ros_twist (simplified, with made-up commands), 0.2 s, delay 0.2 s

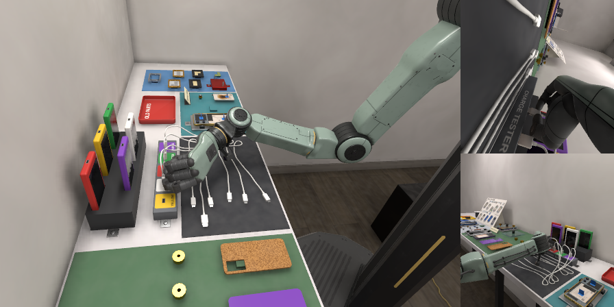R 517 521 51, 62 70 -35, -72 69 11, 1, tips 20 42 129, 25 71 132, 8 54 76, -14 52 68. Base. Camera 108 832 532, 44 -66 -61, -79 -61 9

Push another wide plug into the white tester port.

twist: {linear: {x: -0.001, y: 0.000, z: 0.020}, angular: {x: 0.00, y: 0.00, z: 0.00}}
gripper: {position: 0.000}
thumb: {thumb_x: -0.026, thumb_y: -0.091, thumb_z: 0.057}
index: {index_x: -0.020, index_y: 0.092, index_z: 0.068}
middle: {middle_x: 0.000, middle_y: 0.000, middle_z: 0.000}
ring: {ring_x: 0.000, ring_y: 0.000, ring_z: 0.000}
cmd_vel: {linear: {x: 0.000, y: 0.000}, angular: {z: 0.00}}
